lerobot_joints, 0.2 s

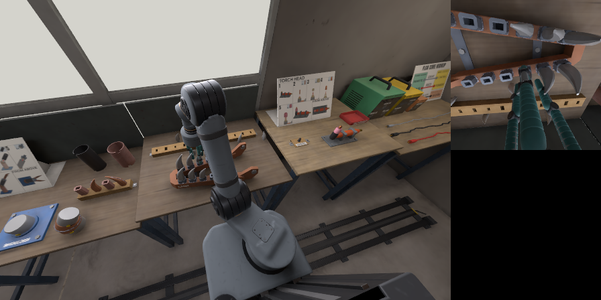R joints -31 19 22 112 -14 53 137, 522 155 99, 2 0 -100, -67 75 -1, 43. Torso joints 699. Base. Camera 15 148 729, 62 -17 -76, -27 -96 0
{"j1.pos": -31.3, "j2.pos": 18.5, "j3.pos": 21.5, "j4.pos": 112.3, "j5.pos": -14.2, "j6.pos": 52.8, "j7.pos": 137.2, "grip.pos": 34, "t1.pos": 698.5, "forward.pos": 0.0, "left.pos": 0.0, "turn_left.pos": 0.0}

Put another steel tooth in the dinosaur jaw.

{"j1.pos": -30.5, "j2.pos": 17.4, "j3.pos": 18.2, "j4.pos": 108.8, "j5.pos": -16.7, "j6.pos": 61.0, "j7.pos": 135.0, "grip.pos": 34, "t1.pos": 698.6, "forward.pos": 0.0, "left.pos": -0.1, "turn_left.pos": 0.0}
